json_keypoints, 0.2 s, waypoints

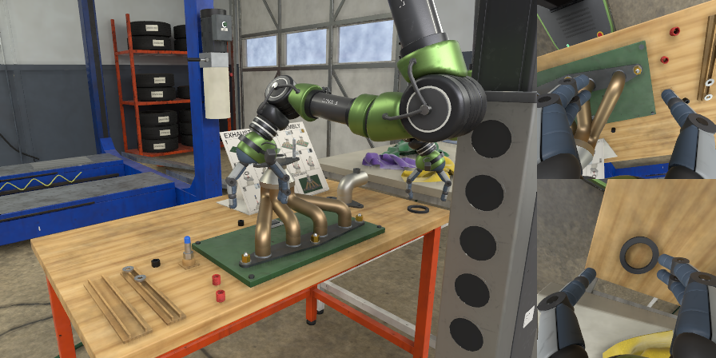R 272 -391 56, 1 1 -100, 87 50 1, 86, tips 0 -52 146, 12 51 147, -12 51 147. L 290 299 181, 0 -1 -100, 34 94 0, 100, tips 0 59 146, 12 -58 146, -12 -58 147. Base. Camera -403 813 453, 76 -60 -25, -62 -78 -1
{"right": {"points": [270.8, -391.2, 176.5, 225.9, -416.9, 55.9, 317.7, -364.2, 57.0], "thumb": [0.0, -52.1, 145.5], "index": [11.5, 50.9, 146.8], "middle": [-11.5, 50.8, 146.8]}, "left": {"points": [290.1, 299.5, 301.3, 310.8, 355.2, 181.0, 269.6, 242.5, 181.6], "thumb": [0.0, 58.9, 145.5], "index": [11.5, -58.1, 146.4], "middle": [-11.5, -58.3, 146.7]}, "base": [0.0, 0.0, 0.000]}

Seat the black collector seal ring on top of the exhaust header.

{"right": {"points": [275.4, -388.4, 176.8, 230.3, -414.4, 56.4, 322.4, -361.4, 57.2], "thumb": [0.0, -52.4, 145.5], "index": [11.5, 51.2, 146.8], "middle": [-11.5, 51.0, 146.8]}, "left": {"points": [290.1, 299.5, 301.3, 310.9, 355.4, 181.0, 269.5, 242.4, 181.6], "thumb": [0.0, 59.7, 145.2], "index": [11.5, -58.2, 146.3], "middle": [-11.5, -58.2, 146.8]}, "base": [0.1, 0.0, 0.000]}
